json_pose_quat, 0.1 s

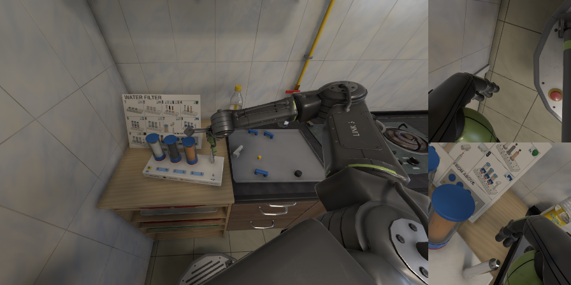R 496 -212 986, -1 -1 -100, 97 -24 0, 69, tips 15 5 125, 24 90 126, 6 89 126, -10 40 66, -21 39 60. L 28 257 495, -76 -24 -61, -39 -59 71, 96, tips 15 12 123, 21 -106 124, 4 -106 125, -13 -107 122, -28 -104 102. Base. Head -25 45. Camera 96 -35 1443, 64 -30 -71, -42 -91 0
{"right": {"position": [0.496, -0.212, 0.986], "rotation": [0.002, 0.786, 0.618, -0.006], "gripper": 0.069, "thumb": [0.015, 0.005, 0.125], "index": [0.024, 0.090, 0.126], "middle": [0.006, 0.089, 0.126], "ring": [-0.010, 0.040, 0.066], "little": [-0.021, 0.039, 0.060]}, "left": {"position": [0.028, 0.257, 0.495], "rotation": [0.288, 0.824, -0.352, -0.337], "gripper": 0.096, "thumb": [0.015, 0.012, 0.123], "index": [0.021, -0.106, 0.124], "middle": [0.004, -0.106, 0.125], "ring": [-0.013, -0.107, 0.122], "little": [-0.028, -0.104, 0.102]}, "base": [0.000, 0.000, 0.000], "head": [-0.436, 0.785]}

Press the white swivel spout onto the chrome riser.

{"right": {"position": [0.496, -0.213, 1.006], "rotation": [0.000, 0.777, 0.629, -0.005], "gripper": 0.096, "thumb": [0.015, -0.010, 0.124], "index": [0.024, 0.102, 0.126], "middle": [0.006, 0.103, 0.125]}, "left": {"rotation": [0.289, 0.824, -0.352, -0.337]}, "base": [0.000, 0.000, -0.001], "head": [-0.434, 0.785]}
